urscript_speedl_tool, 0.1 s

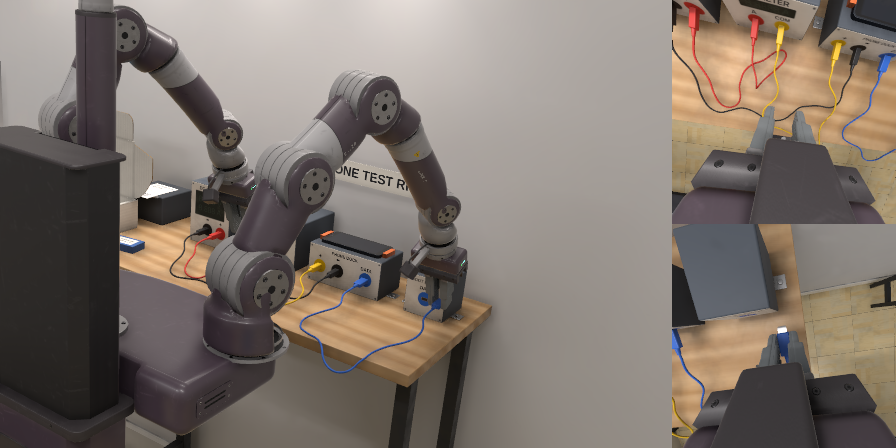R 256 584 1362, 18 93 31, 85 1 -53, 16. L -140 514 1483, 20 94 29, 85 -2 -52, 28. Base. Camera 657, 3 31 95, 100 -9 0

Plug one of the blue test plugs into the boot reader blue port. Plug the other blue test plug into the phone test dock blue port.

speedl(in_tool([0.000, 0.000, 0.000, 0.00, 0.00, 0.00]), a=5) # right
rq_move(255) # right
speedl(in_tool([-0.026, -0.054, -0.033, 0.00, 0.00, 0.00]), a=5) # left
rq_move(179) # left
set_base([0.000, 0.000, 0.00])
